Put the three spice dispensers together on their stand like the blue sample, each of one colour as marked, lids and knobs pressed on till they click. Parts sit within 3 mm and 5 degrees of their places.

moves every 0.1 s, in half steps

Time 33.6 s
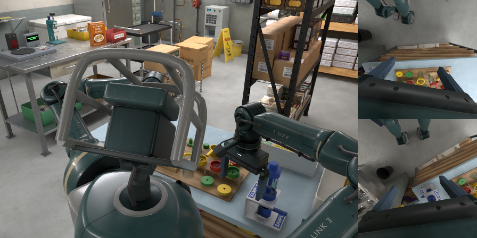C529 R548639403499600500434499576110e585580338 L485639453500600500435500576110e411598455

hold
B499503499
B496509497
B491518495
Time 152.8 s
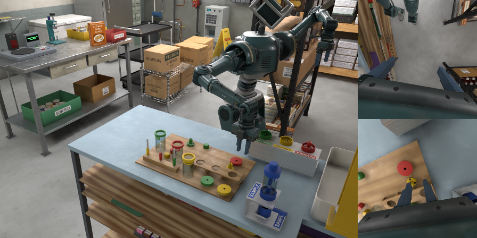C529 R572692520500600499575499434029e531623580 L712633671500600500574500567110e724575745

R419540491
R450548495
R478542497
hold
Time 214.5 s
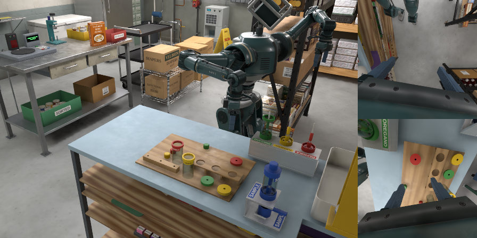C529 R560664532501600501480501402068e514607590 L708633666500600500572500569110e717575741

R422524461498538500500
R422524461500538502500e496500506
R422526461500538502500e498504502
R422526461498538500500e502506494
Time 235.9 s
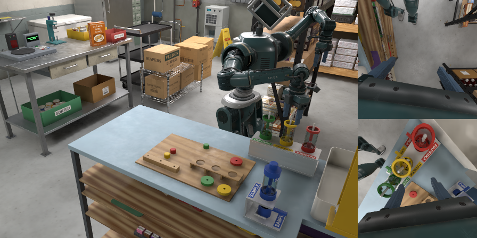C529 R624657531501600500533500406069e556619556 L708633666500600500572500569110e718575741

R418564503
R420568503500498500500
R420568503
R420568505502498500500
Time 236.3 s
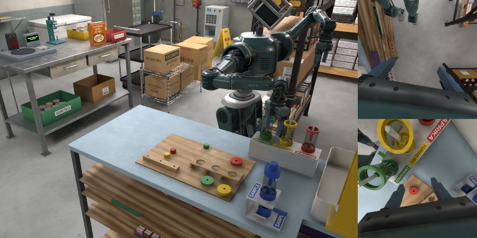C529 R609669531500600499535499406069e539621564 L708633666500600500572500569110e718575741

R420568505
R422566503500498500500
R422566503
R422568503500498502500
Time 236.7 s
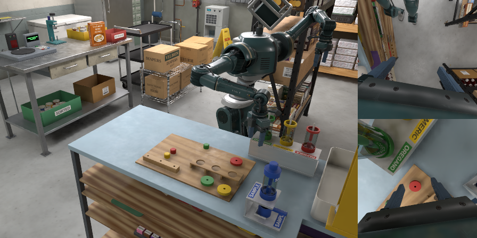C529 R589686532500600500536500407069e527619572 L708633666500600500572500569110e717575741

R424570505
R430570504500498500500
R448564503
R468554502
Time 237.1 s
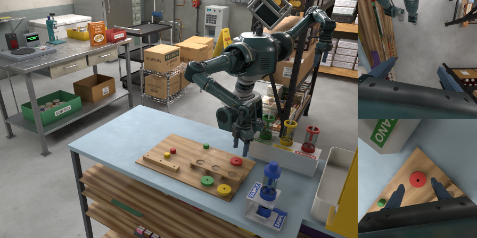C529 R575701533500600500537500407069e522617577 L708633666500600500572500569110e717575741

R484532499
hold
hold
hold
hold
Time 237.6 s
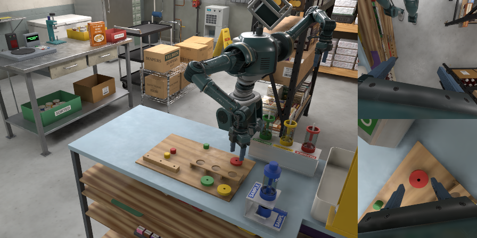C529 R572705533500600499537500407069e522617577 L708633666500600500572500569110e717575741

R502516496
R502532494
R500536494500498500500
R500528498
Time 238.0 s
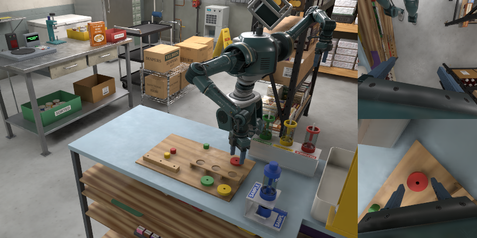C529 R573710532500600499538500407069e524619575 L708633666500600500572500569110e717575741

R500518500
R500512502
hold
hold
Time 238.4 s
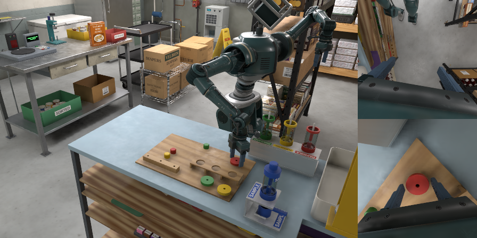C529 R572713532500600499538499408069e525620575 L708633666500600500572500569110e717575741

R500500500500500500460
R500500500500500500460
R500500500500500500460
R500500500500500500460
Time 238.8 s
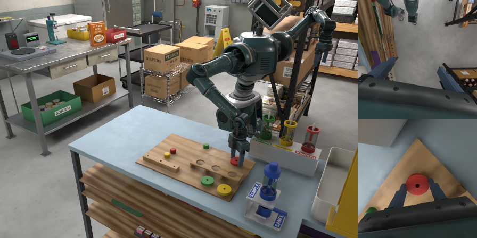C529 R572713532500600499538499408056e525620575 L708633666500600500572500569110e717575741

R502494500500500500490
R508468500500500500490
R518438499500500500490
R536418498500498500500
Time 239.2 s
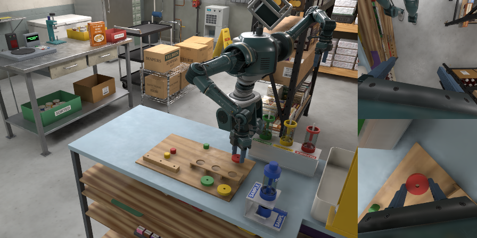C529 R574706532500600499538499408055e524619576 L708633666500600500572500569110e717575741

R554412497500496500500
R570416498500496500500
R576422497500496500500
R578424497500496500500
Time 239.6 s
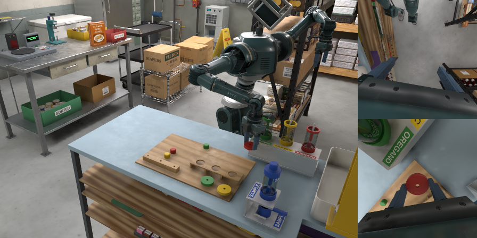C529 R586690531500600499540499408055e527620572 L708633666500600500572500569110e717575741

R578424497500494500500e546506461
R578424497e552500459
R578424497500496500500e558496458
R578426497500496500500
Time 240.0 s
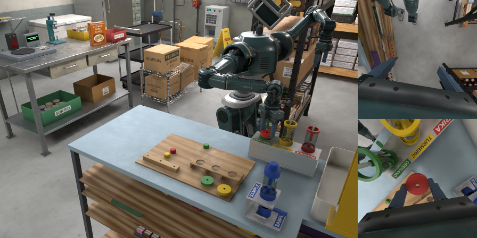C529 R605672531500600500544499410055e538620564 L708633666500600500572500569110e718574741

R580426497500494500500
R584430497500494500500
R590436499500494500500
R596448498500494500500
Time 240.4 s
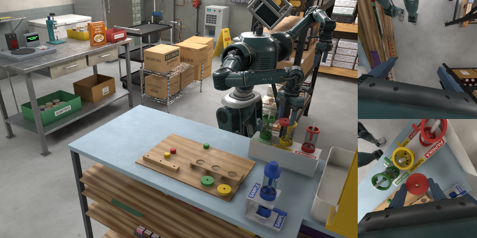C529 R624656531500600500548500412055e556618556 L708633666500600500572500569110e717574741

R602458498500494500500
R604468498498494500500
R602478496498494500500
R582502497
